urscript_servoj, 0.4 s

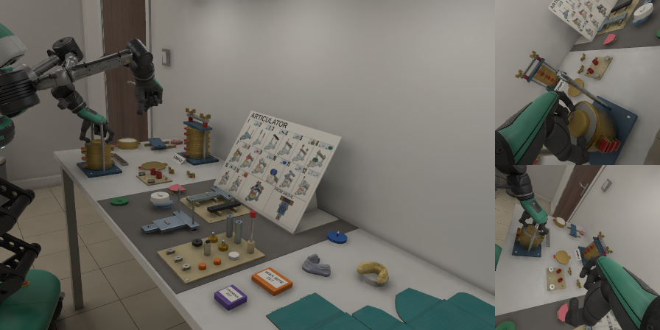R joints 126 40 -94 63 131 -85 -51, 605 -180 263, -1 1 -100, 20 98 1, 26, tips 17 18 107, 16 76 107, 6 44 74, -10 40 66, -22 39 59. L joints 143 34 -116 135 74 -75 98, 425 57 105, 0 10 -100, -100 2 0, 34, tips 15 -14 109, 15 -81 111, 7 -45 63, -10 -43 55, -22 -42 51. Torso joints 156. Base. Camera 650 -1449 513, 22 93 -31, 98 -21 6
servoj([2.2032, 0.6989, -1.6328, 1.0955, 2.2825, -1.4781, -0.8954]) # right
rq_move(185) # right
set_thumb([0.017, 0.018, 0.107]) # right
set_index([0.016, 0.076, 0.107]) # right
set_middle([0.006, 0.044, 0.074]) # right
set_ring([-0.010, 0.040, 0.066]) # right
set_little([-0.022, 0.039, 0.059]) # right
servoj([2.4999, 0.5930, -2.0243, 2.3508, 1.2928, -1.3062, 1.7175]) # left
rq_move(165) # left
set_thumb([0.015, -0.014, 0.109]) # left
set_index([0.015, -0.081, 0.111]) # left
set_middle([0.007, -0.045, 0.063]) # left
set_ring([-0.010, -0.043, 0.055]) # left
set_little([-0.022, -0.042, 0.051]) # left
set_torso([0.156])
set_base([0.000, 0.000, 0.0000])

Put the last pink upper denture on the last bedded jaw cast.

servoj([2.2036, 0.6981, -1.6324, 1.0937, 2.2827, -1.4791, -0.8956]) # right
rq_move(184) # right
set_thumb([0.017, 0.019, 0.107]) # right
set_little([-0.021, 0.039, 0.059]) # right
servoj([2.5408, 0.6107, -1.9871, 2.3357, 1.3656, -1.3226, 1.6649]) # left
rq_move(164) # left
set_thumb([0.015, -0.013, 0.110]) # left
set_middle([0.007, -0.044, 0.072]) # left
set_ring([-0.010, -0.039, 0.062]) # left
set_little([-0.021, -0.039, 0.056]) # left
set_base([0.000, 0.000, -0.0001])
